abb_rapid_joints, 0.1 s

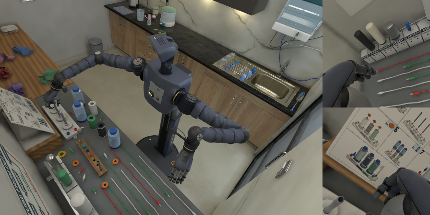R joints 73 68 -78 75 80 -48 7, 621 -490 1065, 0 0 -100, 100 2 0, 15, tips 15 25 124, 15 68 125, 6 43 70, -10 41 62, -22 40 56. L joints 108 107 -86 137 74 -84 49, 360 429 1211, 0 0 -100, -94 -34 0, 96, tips 15 12 123, 21 -106 124, 4 -106 125, -13 -107 122, -28 -104 102. Torso joints 828. Base. Camera 743 583 2079, -52 -43 -74, -72 69 11
T_ROB_R: MoveAbsJ [72.7,67.5,-77.5,74.6,80.3,-48.1,7.3], vmax, fine, tool0;
T_ROB_R: g_MoveTo 14.9;
T_ROB_R: Set_thumb [14.8,25.4,124.3];
T_ROB_R: Set_index [15.0,67.8,125.5];
T_ROB_R: Set_middle [6.4,42.8,69.6];
T_ROB_R: Set_ring [-10.1,40.5,62.1];
T_ROB_R: Set_little [-21.6,39.6,56.5];
T_ROB_L: MoveAbsJ [107.5,106.8,-85.9,136.9,73.8,-83.6,48.8], vmax, fine, tool0;
T_ROB_L: g_MoveTo 96.0;
T_ROB_L: Set_thumb [15.1,12.0,123.1];
T_ROB_L: Set_index [21.1,-105.7,124.2];
T_ROB_L: Set_middle [4.0,-106.2,125.3];
T_ROB_L: Set_ring [-12.5,-106.9,121.6];
T_ROB_L: Set_little [-28.1,-104.4,102.2];
Set_torso [828.4];
Set_base [0.0,0.0,0.0];

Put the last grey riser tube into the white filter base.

T_ROB_R: MoveAbsJ [75.5,65.1,-81.0,80.2,74.2,-49.3,18.1], vmax, fine, tool0;
T_ROB_R: g_MoveTo 14.8;
T_ROB_R: Set_thumb [14.8,25.5,124.3];
T_ROB_R: Set_index [14.8,67.8,125.4];
T_ROB_R: Set_middle [6.3,43.2,73.6];
T_ROB_R: Set_ring [-10.1,40.5,64.1];
T_ROB_R: Set_little [-21.9,40.2,57.7];
T_ROB_L: MoveAbsJ [107.5,106.9,-86.0,137.0,73.8,-83.5,48.8], vmax, fine, tool0;
Set_base [0.1,0.0,0.0];
